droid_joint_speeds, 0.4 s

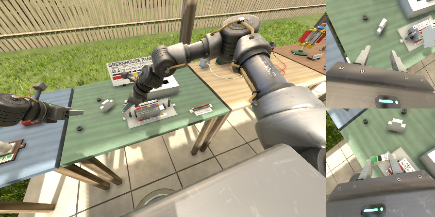R joints 103 23 -110 107 -35 -5 -72, 560 0 1027, 27 57 -78, 91 -42 0, 44. L joints 112 49 -122 115 -34 -11 -66, 591 233 1035, 51 -39 -77, -61 -79 0, 56. Torso joints 760. Base. Head -20 49. Camera 124 -28 1453, 62 -23 -75, -35 -94 0

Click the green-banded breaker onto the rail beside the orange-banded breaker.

[0.08, 0.50, -0.11, -0.30, 0.01, 0.89, -0.95, 0.69, 0.00, 0.00, 0.00, 0.00, 0.00, 0.00, 0.00, 0.49, 0.000, 0.000, 0.000, 0.000, 0.00, 0.00]
